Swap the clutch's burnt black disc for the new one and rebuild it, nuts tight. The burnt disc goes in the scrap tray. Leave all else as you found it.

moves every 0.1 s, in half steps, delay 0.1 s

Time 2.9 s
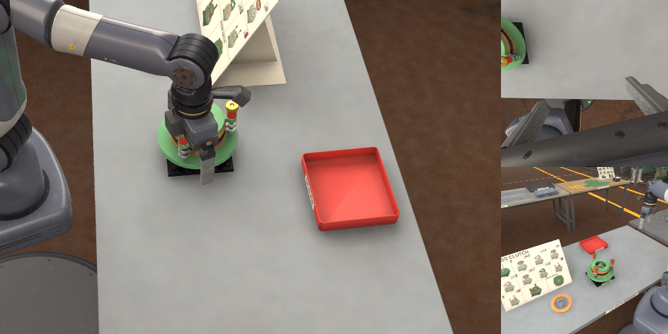C550 R485788492500600501545501411110e405720515

hold
R500494500
R500480500e500482500
R500464500e500464500
R498454500e500456500
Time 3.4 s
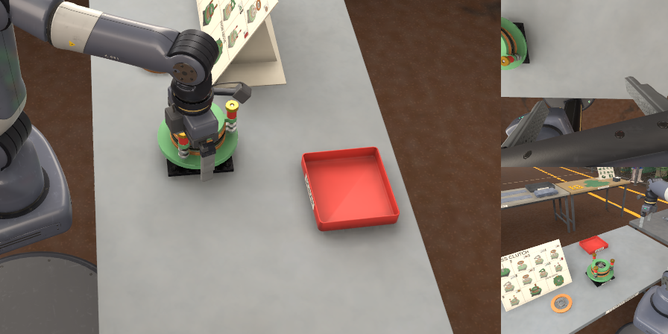C550 R486784492500600501545501411110e405717515

R498452500e500458500
R500460500e500460500
R500476500e502464500
hold
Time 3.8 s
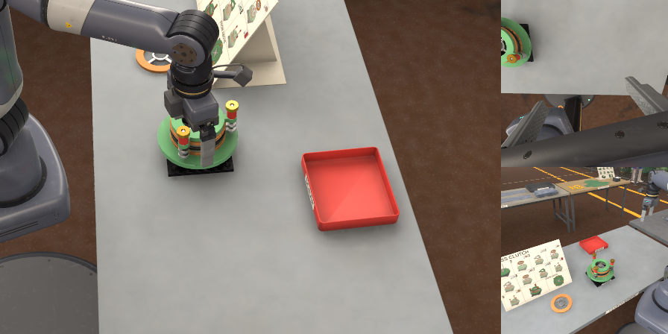C550 R486776492500600501545501411110e405708515

hold
hold
hold
hold
B503499500
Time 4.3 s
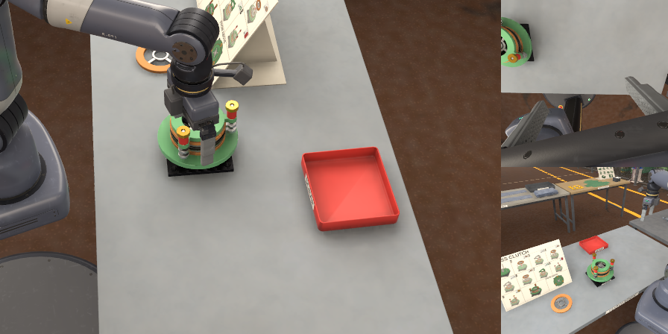C550 R486776492500600501545501411110e405707515

B513494500
B527488500
B537484500
B537485500
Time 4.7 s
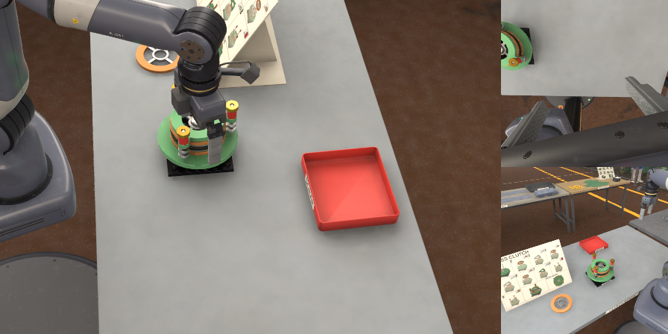C550 R494775493500600501545501411110e417707515

B528488500
B514494500
R494496498
hold
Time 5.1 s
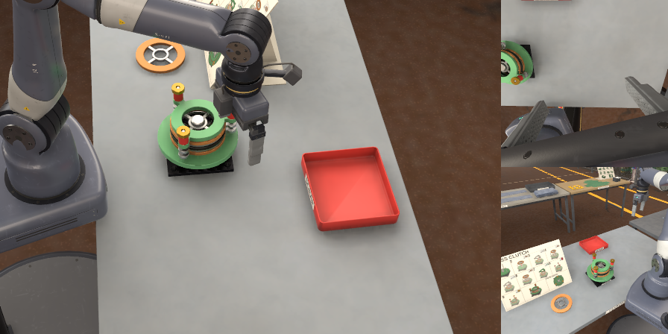C550 R506776493499600501545501411110e424707516

hold
hold
hold
hold
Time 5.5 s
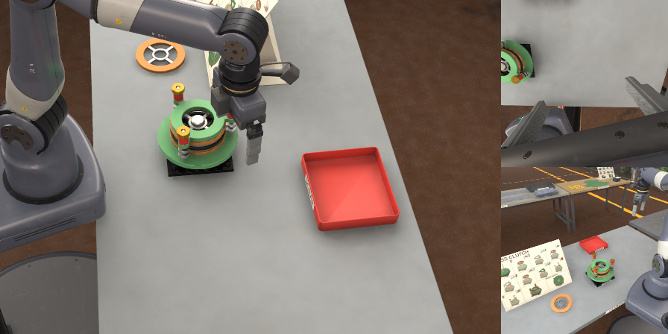C550 R505775493500600501545501411110e424707516

R496506508500502500500
R491514519498504498460
R484524533498506498460
R477534549500510500460
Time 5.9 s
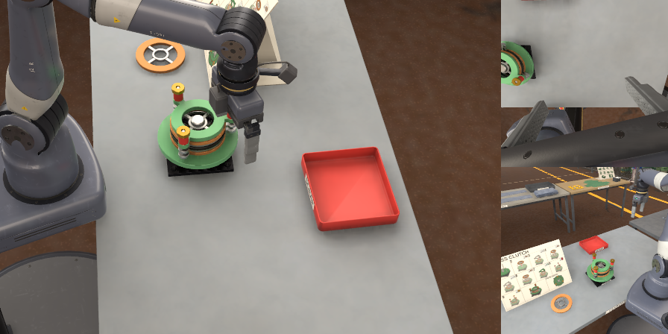C550 R503779497500600500542500409101e422707517

R471544562500516500460
R466552572500520500460
R464556576502522500460
R466556574502524500468
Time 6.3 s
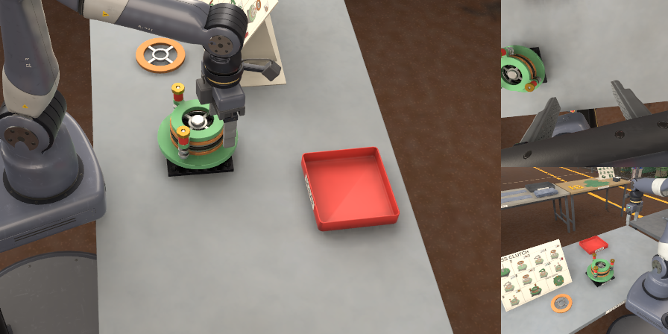C550 R496790513500600500529500404065e416706520

R466554574502526500500
R464554576502526500500
R466554576502524500500
R466556576502524500500
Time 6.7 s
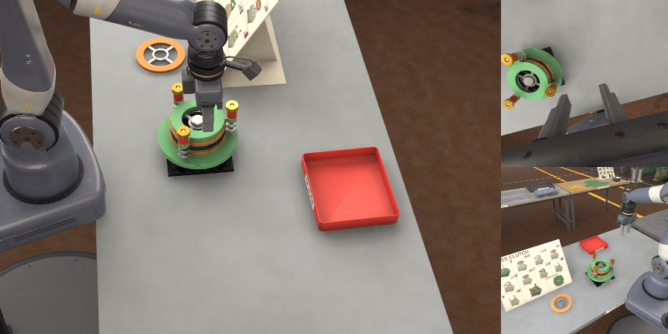C550 R488802529500600500509500400042e413706521

R466554574500524500500
R466554574502522500500
R469548566502516500500
R475540555502512500500
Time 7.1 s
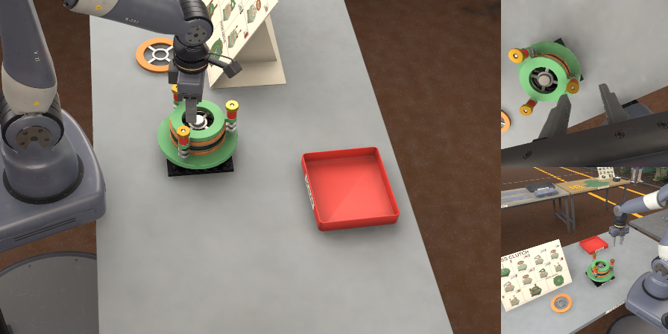C550 R481814545500600499493499400042e416706524

R484528539502508500500
R491516523502506500500
R495508510
hold
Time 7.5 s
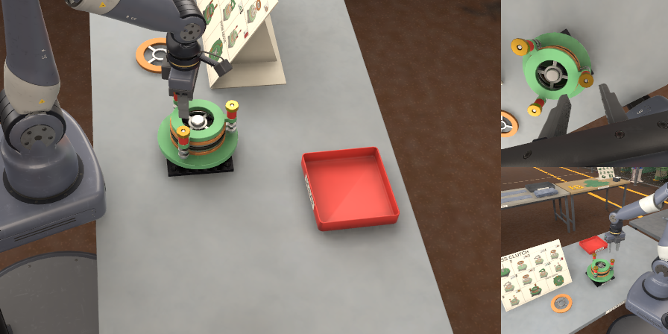C550 R478818551500600500488500401042e418706525

hold
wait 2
R500508498
R498520496
R496540496
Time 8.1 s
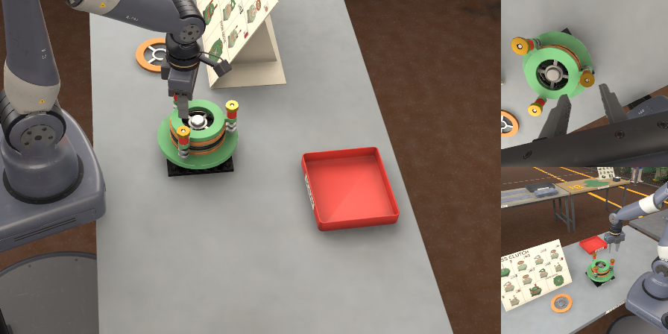C550 R478820551500600500489500401042e419707526

R496554496
R496558496
R498554496
R498544498
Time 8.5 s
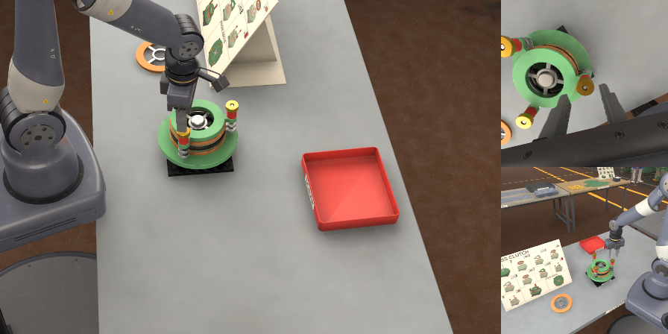C550 R477831550500600500489500401042e428708530

R500532500
R500520500
R500512498500498500500
hold
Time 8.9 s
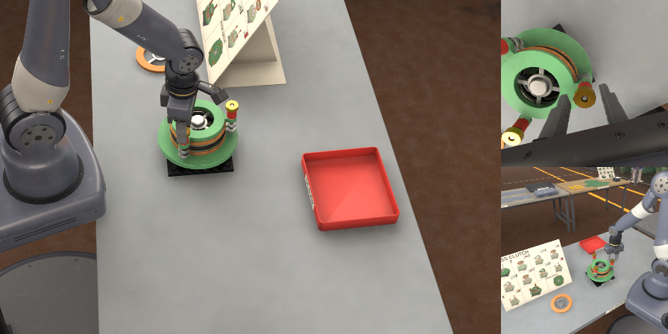C550 R477838550500600500489500401042e433710531

hold
R500500500500500500460
R500500500500500500460
R500500498500500500463
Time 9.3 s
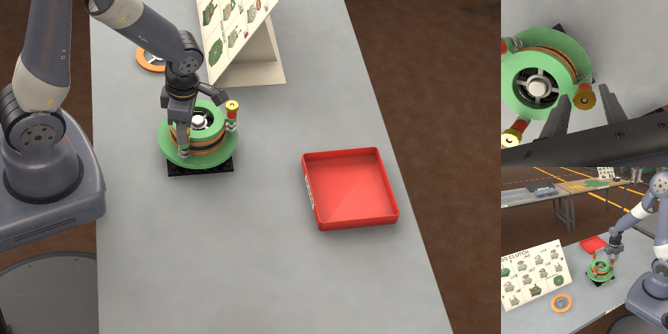C550 R477838550500600500489500401033e433710532

hold
R498500498500494500500
R498500498500460500500
R498500498500420500500
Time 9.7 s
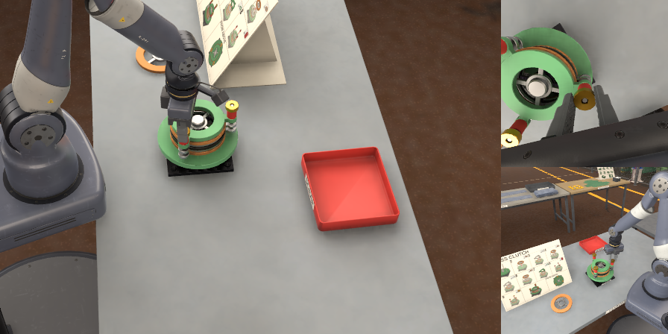C550 R477838550500600500494500400029e433710532

R500498498500402500500
R500498498498398500500
R500498498498398500500
R500498498498400500500
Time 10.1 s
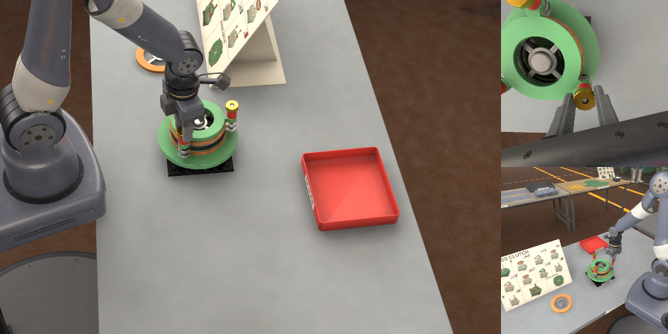C550 R477838550500600500562500421029e433710532

R500498496498400500500
R500498496498400500500
R502498496498402500500
R502498496498400500500
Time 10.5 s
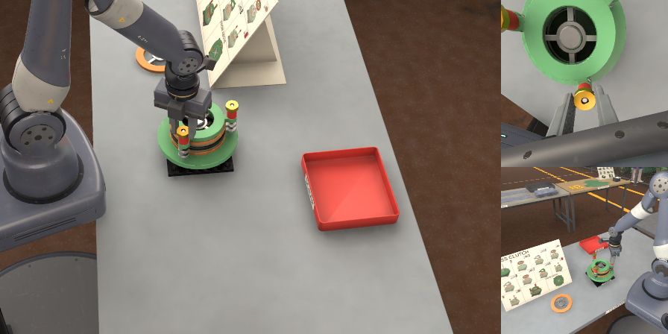C550 R477838550500600500599500485029e433710532

R502498496498398498500
R502498496500400498500
R504498496498402500500
R504498496498402498500
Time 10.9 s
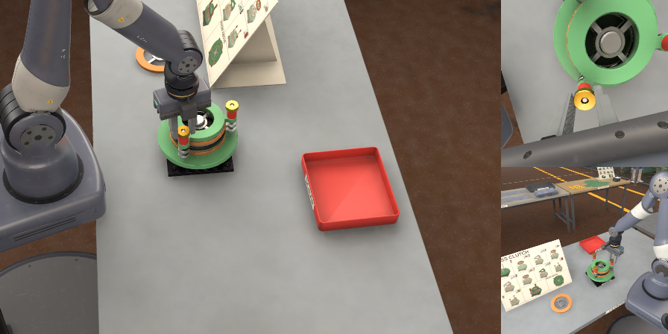C550 R477838550499600500582500557029e433710532

R504498496500402498500
R504498498500400498500
R504498498500400498500
R504498498500406498500
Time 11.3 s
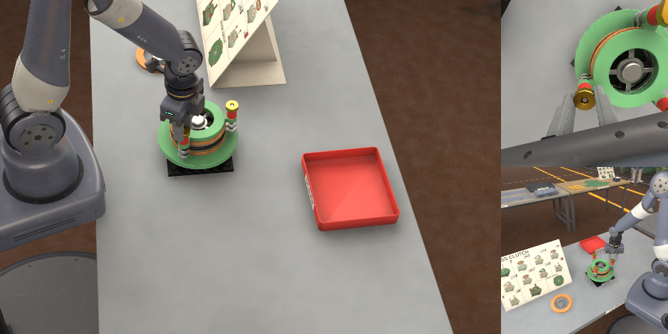C550 R476838550500600500522500598028e433710531

R504498498500442498500
R504498498500480498500
hold
hold
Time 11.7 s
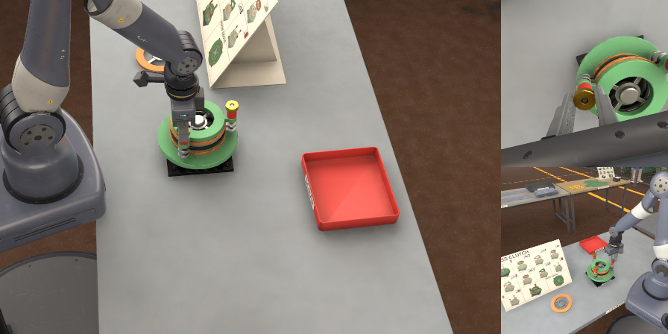C550 R476838550500600500486499599029e433710531

R500500498500500500500
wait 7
R500500498500500500510
hold
hold
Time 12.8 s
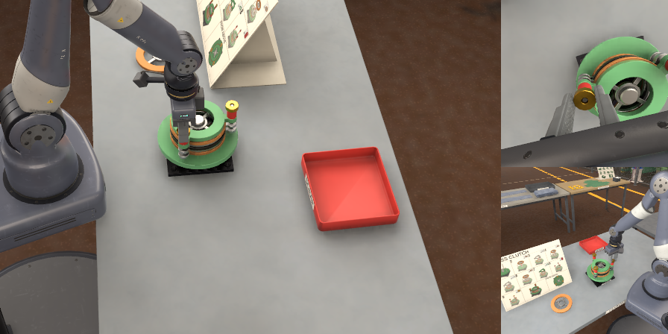C550 R476838550499600501486499599039e433710531

hold
hold
R502498500500530498500
R504498500500574498500
R502498500500600500500
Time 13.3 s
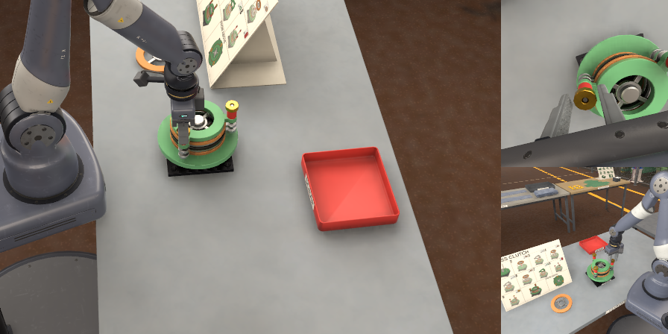C550 R477838550500600500504500600039e433710531

R502500500500606500500
R500500500500606500500
R500500498502608500500
R500498498502608500500
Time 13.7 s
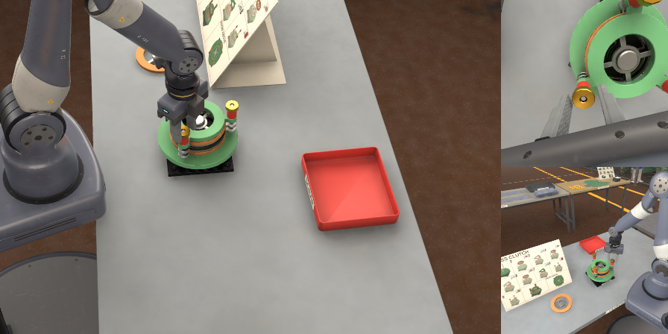C550 R477838550500600500574500567039e433710531

R498498498500608500500
R498500500500608500500
R500500500502608500500
R500500498502608500500
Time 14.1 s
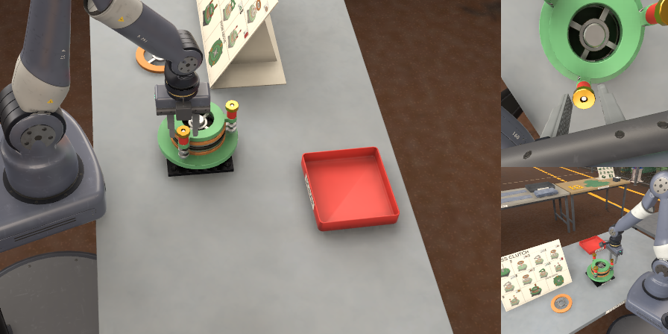C550 R477838550500600500600500491039e433710531

R500500498500608500500
R500500500500610500500
R500500500502606500500
R500498498502606500500
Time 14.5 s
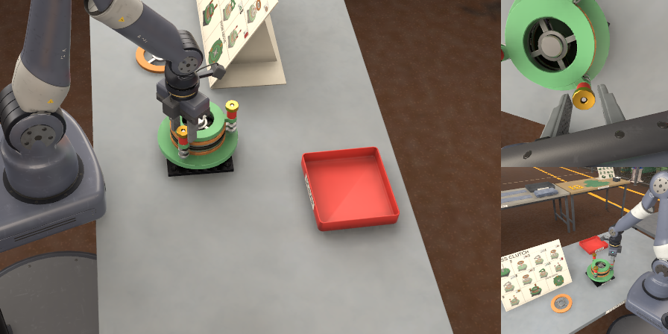C550 R477838550500600500560500420039e433710531

R500498498500606500500
R500500500500608500500
R500500500502608500500
R500500498502608500500
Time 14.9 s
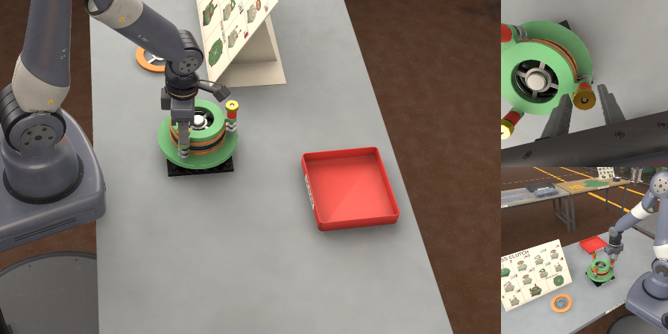C550 R477838550500600500483500401039e433710531

R498500498500608500500
R498500500500606500500
R500498500502606500500
R500498498502608498500
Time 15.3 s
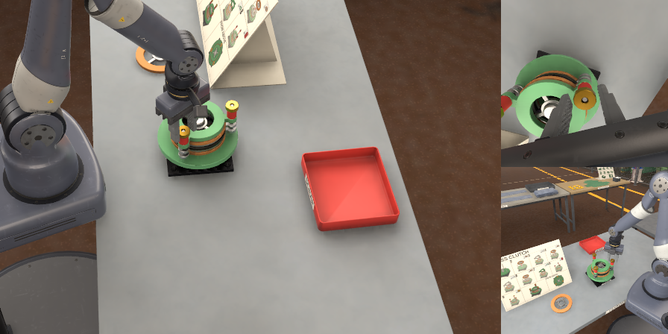C550 R477838550500600500417500445039e433710531

R500500498500608500500
R500500500500608500500
R500500500500606500500
R500500500502606500500
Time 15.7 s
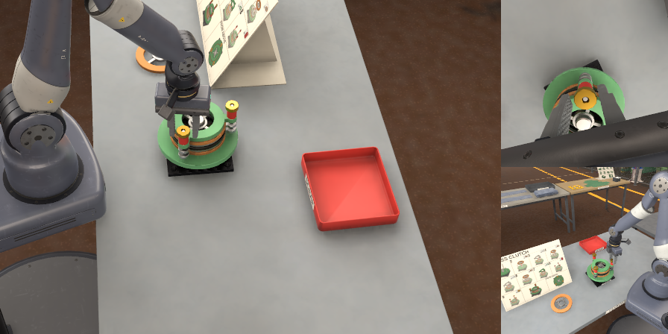C550 R477838550500600500403500524039e433710532

R500500498502608498500
R500498498500580500500
R498498500500534500500
hold
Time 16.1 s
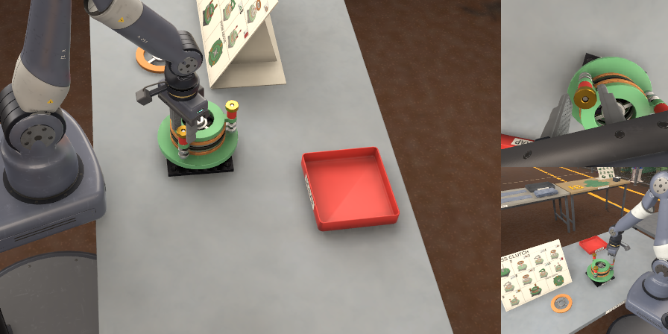C550 R477838550500600500438500579039e433710531

R500500498500500500462
hold
hold
hold
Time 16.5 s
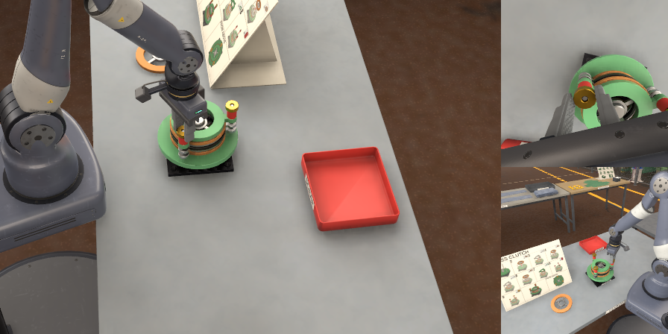C550 R477838550500600500439500579029e433710531

hold
R502500498500472500500
R502500498500428500500
R502500498498400500500
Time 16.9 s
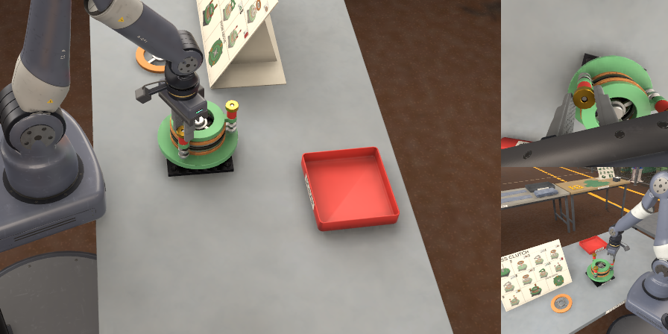C550 R477838550500600500427500569028e433710531

R502500498498390500500
R502500498500390500500
R502500498500388500500
R502498498500392500500
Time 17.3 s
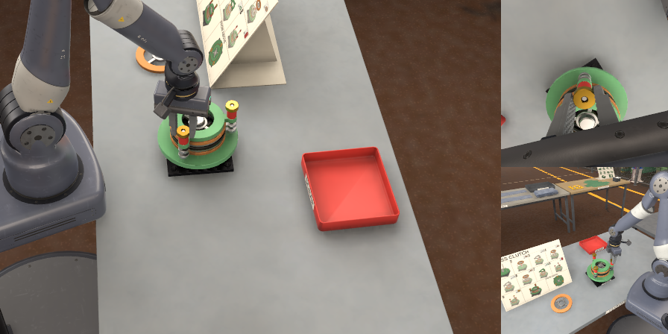C550 R477838550500600500400500495028e433710531

R502498498500390500500
R502498498498390498500
R502498498498390498500
R502498498500388500500
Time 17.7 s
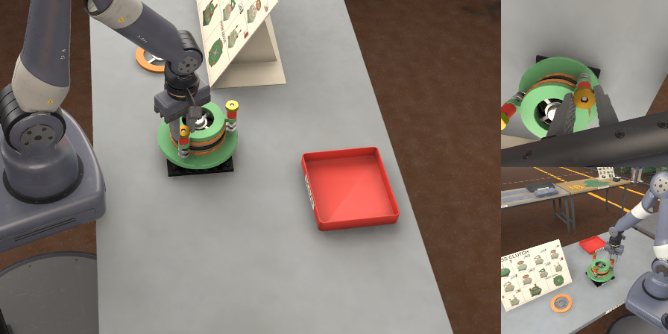C550 R477838550500600500437500423028e433710531

R502498498500392500500
R502498498498390500500
R502498498498390500500
R502498498498390500500
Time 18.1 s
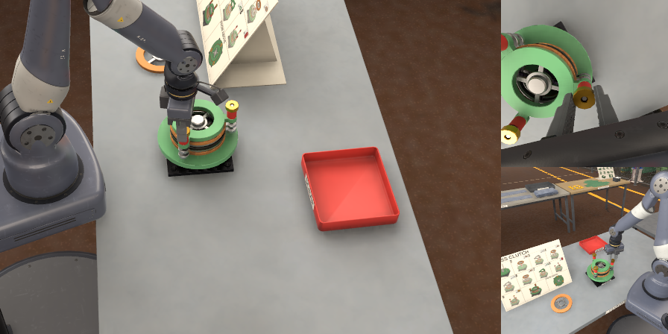C550 R477838550500600500514501401028e433710531

R502498498498392498500
R502498498498392498500
R502498500498392500500
R502498500498394498500
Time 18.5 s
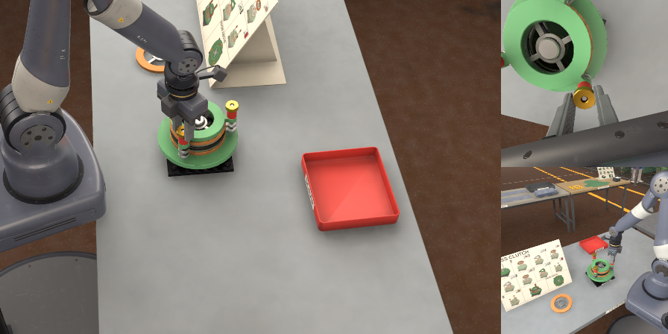C550 R477838550500600500582501443028e433710531

R502498500500392498500
R502498500500390500500
R502498500500392498500
R502498500500392498500
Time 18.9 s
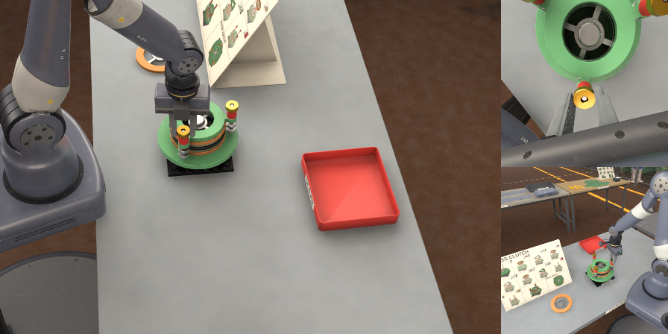C550 R477838550500600500598500521028e433710531

R502498500500392500500
R502498500500390500500
R502498500500390498500
R502498500500394498500
